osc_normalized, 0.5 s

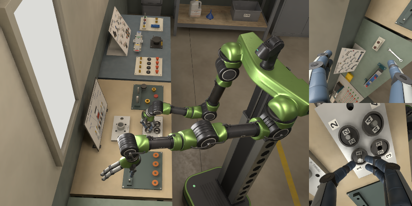R 498 -373 922, -2 6 -100, -74 66 6, 21, tips 0 -20 146, 12 18 147, -12 18 147. L 845 159 1351, 49 -4 -87, -87 -1 -49, 126, tips 0 75 145, 12 -74 147, -12 -74 147. Base. Camera 972 828 2561, -27 -63 -73, -93 35 4

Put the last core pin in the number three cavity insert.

[0.427, 0.566, 0.087, -0.025, -0.026, 0.266, 0.69, 0.000, 0.007, 0.000, 0.000, 0.000, 0.000, 0.000, 0.000, 0.000, 0.000, 0.000, 0.000, 0.000, 0.000, 0.000, -1.00, 0.000, 0.000, 0.000, 0.000, 0.000, 0.000, 0.000, 0.000, 0.000, 0.000, 0.000, 0.000]
